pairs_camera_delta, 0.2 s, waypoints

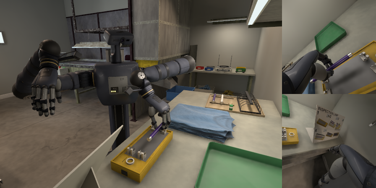R -312 42 596, 2 95 30, 19 29 -94, 96, tips 15 -12 123, 21 106 124, 4 106 125, -13 107 122, -28 104 102. L 74 139 688, 2 95 31, -86 -14 49, 11, tips 15 -35 124, 24 -60 125, 6 -60 125, -10 -43 56, -22 -42 51. Base. Camera 444, -2 -95 -30

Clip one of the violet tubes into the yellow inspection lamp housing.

R: position x=+1 y=+0 z=+0 | L: position x=-20 y=+16 z=-15 rotation rx=-0.8 ry=+0.3 rz=+0.2 grip=-11 thumb thumb_x=+2 thumb_y=-16 thumb_z=-5 index index_x=-1 index_y=+7 index_z=-3 middle middle_x=+0 middle_y=+9 middle_z=-4 ring ring_x=+0 ring_y=+0 ring_z=+0 little little_x=+1 little_y=+0 little_z=+0 | base forward=+0 left=+0 turn_left=+0.0
